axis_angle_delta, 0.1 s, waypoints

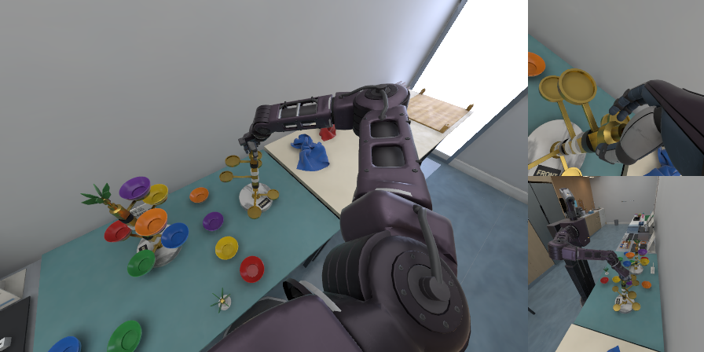R 547 -300 307, -9 1 -100, 99 -9 -9, 39, tips 13 14 104, 20 66 105, 5 66 105, -8 34 55, -18 33 50. Base. Head -36 49. Camera 114 -48 760, 53 -38 -76, -58 -81 0

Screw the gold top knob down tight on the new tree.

position: 0.0 0.0 0.0; rotation: 0.01 0.01 1.00 5.3; gripper: 3.9; thumb: 0.0 -0.2 0.0; index: 0.0 0.0 0.0; middle: 0.0 -0.1 0.0; ring: 0.0 0.0 0.1; little: 0.0 0.1 0.0
base: 0.0 0.0 0.0
head: 0.8 0.0
